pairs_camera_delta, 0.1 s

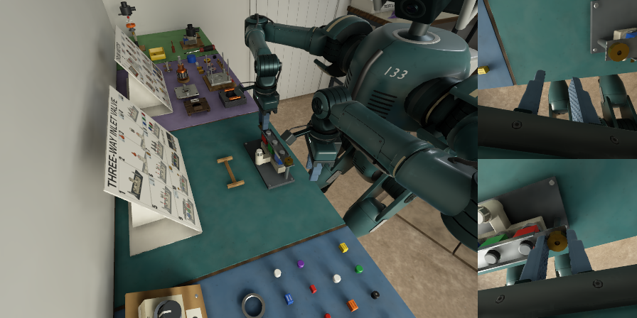R 86 -126 853, 2 70 71, -27 -68 68, 25. L 195 31 643, 3 70 71, 2 -71 70, 33. Base. Camera 617, -3 -70 -71

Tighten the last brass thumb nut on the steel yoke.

R: position x=+0 y=+0 z=+0 rotation rx=+0.2 ry=+3.9 rz=+3.9 grip=-9 | L: position x=+0 y=+0 z=+0 | base forward=+0 left=+0 turn_left=+0.0
